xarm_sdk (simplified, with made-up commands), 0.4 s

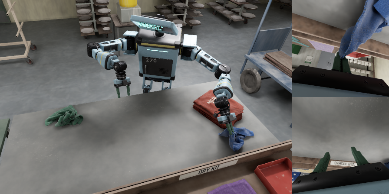R 533 -184 1060, 39 18 -90, -68 72 -15, 68. L 673 572 981, 66 41 -63, -53 85 0, 3. Base. Camera 1585 131 2004, -74 -11 -66, -17 99 3
right.set_servo_cartesian([533.2, -184.5, 1060.2, -170.8, 23.9, -133.0])
right.set_gripper_position(523)
left.set_servo_cartesian([672.9, 571.9, 981.0, -180.0, 50.7, -147.7])
left.set_gripper_position(21)
base.move(0.0, 0.0, 0.0)

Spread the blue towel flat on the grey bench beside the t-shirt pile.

right.set_servo_cartesian([533.5, -184.6, 1061.1, -170.7, 23.9, -133.0])
left.set_servo_cartesian([673.4, 553.6, 1057.0, -179.8, 54.8, -151.3])
left.set_gripper_position(3)
base.move(0.0, 0.2, 0.0)
